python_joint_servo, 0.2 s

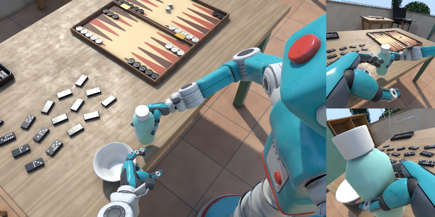R joints -3 55 -12 117 7 -17 123, 383 -181 102, 54 78 -31, 82 -57 0, 52, tips 9 -2 82, 14 60 84, 3 58 83, -8 59 81, -18 59 72. L joints 109 23 -119 65 2 65 153, 367 -21 215, -73 -47 -50, -55 84 0, 48, tips 10 -2 82, 16 -60 83, 4 -60 83, -7 -26 44, -14 -25 39. Torso joints 280. Camera 366 231 772, -6 -57 -82, -100 10 0
right.servo_j([-0.051, 0.968, -0.204, 2.046, 0.120, -0.289, 2.150])
right.gripper.move(0.052)
right.move_thumb(0.009, -0.002, 0.082)
right.move_index(0.014, 0.060, 0.084)
right.move_middle(0.003, 0.058, 0.083)
right.move_ring(-0.008, 0.059, 0.081)
right.move_little(-0.018, 0.059, 0.072)
left.servo_j([1.909, 0.395, -2.075, 1.138, 0.040, 1.132, 2.674])
left.gripper.move(0.048)
left.move_thumb(0.010, -0.002, 0.082)
left.move_index(0.016, -0.060, 0.083)
left.move_middle(0.004, -0.060, 0.083)
left.move_ring(-0.007, -0.026, 0.044)
left.move_little(-0.014, -0.025, 0.039)
torso.move(0.280)

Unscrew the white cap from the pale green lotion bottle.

right.servo_j([-0.096, 0.874, -0.241, 2.199, 0.000, -0.417, 2.151])
right.gripper.move(0.036)
right.move_thumb(0.011, 0.042, 0.074)
right.move_index(0.013, 0.040, 0.083)
right.move_middle(0.003, 0.040, 0.078)
right.move_ring(-0.007, 0.049, 0.080)
left.servo_j([1.860, 0.294, -2.058, 0.979, 0.034, 1.266, 2.641])
left.move_little(-0.014, -0.025, 0.040)
